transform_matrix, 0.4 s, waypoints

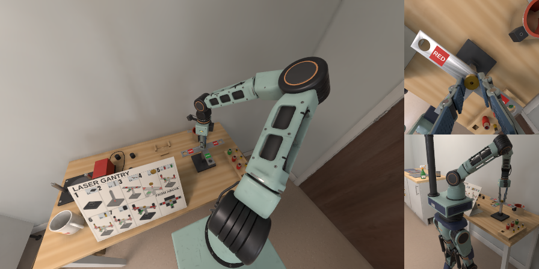R 463 -95 185, 1 0 -100, 81 -59 0, 29. Base. Camera -5 105 785, 65 -27 -71, -38 -93 0
matrix: 0.592 0.806 0.006 0.463 0.806 -0.592 0.001 -0.095 0.004 0.004 -1.000 0.185; gripper: 0.029
base: 0.000 0.000 0.000

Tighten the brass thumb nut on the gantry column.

matrix: 0.998 0.057 -0.011 0.462 0.057 -0.998 -0.003 -0.097 -0.012 0.002 -1.000 0.184; gripper: 0.024
